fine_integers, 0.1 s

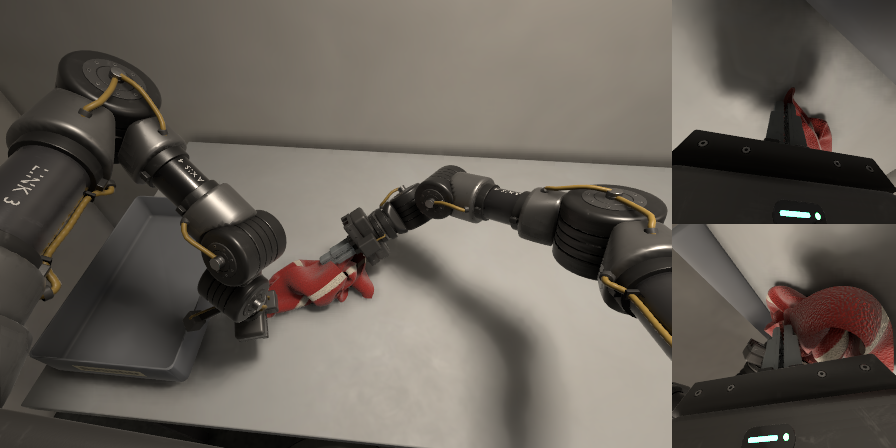R 495 81 56, -42 78 -47, -17 -58 -80, 3. L 373 197 18, 22 7 -97, 92 31 23, 3. Base. Head 8 50. Camera 126 10 623, 64 9 -76, 14 -99 0
49547,8126,5621,-21083,-617,5735,300,37318,19681,1782,17453,24231,2814,350,0,0,0,1406,8712

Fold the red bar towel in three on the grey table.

49583,8157,5603,-21081,-621,5730,19,37376,19743,1588,17453,24263,2789,547,0,0,-1,1422,8709
